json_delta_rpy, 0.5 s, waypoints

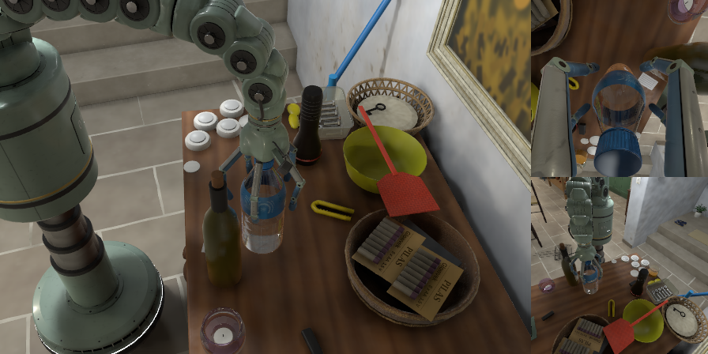R 493 -363 163, 0 0 -100, -67 75 0, 124, tips 0 -68 191, 65 -21 191, 40 55 191, -40 55 191, -64 -21 191. Camera 284 -971 902, 23 64 -73, 95 -31 2

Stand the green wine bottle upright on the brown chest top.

{"arm": {"position": {"x": -0.9, "y": -1.8, "z": 77.0}, "grip": 0.64, "thumb": {"thumb_x": 0.0, "thumb_y": 7.0, "thumb_z": 0.0}, "index": {"index_x": -5.5, "index_y": 2.0, "index_z": 0.0}, "middle": {"middle_x": -3.5, "middle_y": -4.5, "middle_z": 0.0}, "ring": {"ring_x": 3.5, "ring_y": -4.5, "ring_z": 0.0}, "little": {"little_x": 5.5, "little_y": 2.0, "little_z": 0.0}}}
